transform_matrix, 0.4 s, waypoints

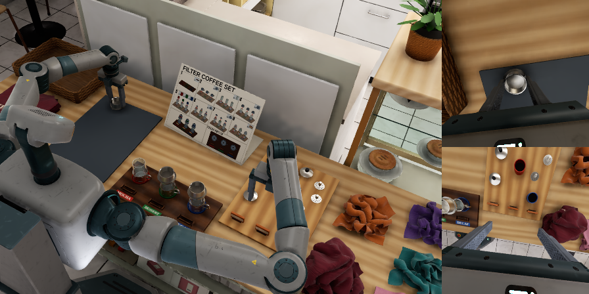R 428 -522 236, 0 0 -100, 0 -100 0, 128. L 762 380 40, 0 0 -100, 0 -100 0, 58. Base. Camera -382 -718 1381, 61 29 -73, 46 -89 3
right matrix: 1.000 -0.001 -0.003 0.428 -0.001 -1.000 0.002 -0.522 -0.003 -0.002 -1.000 0.236; gripper: 0.128
left matrix: 1.000 0.003 -0.001 0.762 0.003 -1.000 0.000 0.380 -0.001 -0.001 -1.000 0.040; gripper: 0.058
base: 0.000 0.000 0.000

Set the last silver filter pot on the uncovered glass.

right matrix: 1.000 0.000 -0.002 0.428 0.000 -1.000 0.001 -0.522 -0.002 -0.001 -1.000 0.236
left matrix: 1.000 0.003 -0.001 0.738 0.003 -1.000 0.001 0.353 -0.001 -0.001 -1.000 0.067; gripper: 0.054
